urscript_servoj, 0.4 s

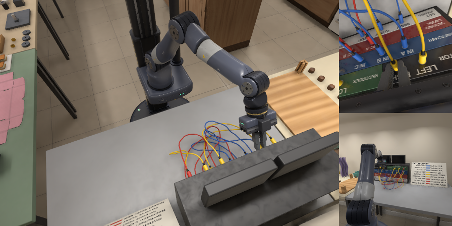R joints -17 43 48 -12 57 21, 720 159 210, 56 -1 -83, 2 100 0, 13. Torso joints 387. Base. Camera 927 -213 886, -56 16 -82, 36 93 -6
servoj([-0.2916, 0.7427, 0.8446, -0.2055, 0.9920, 0.3747])
rq_move(226)
set_torso([0.387])
set_base([0.000, 0.000, 0.0000])

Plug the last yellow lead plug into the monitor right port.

servoj([-0.2925, 0.7253, 0.8788, -0.2120, 0.9536, 0.3848])
rq_move(196)
set_base([0.001, 0.000, -0.0004])
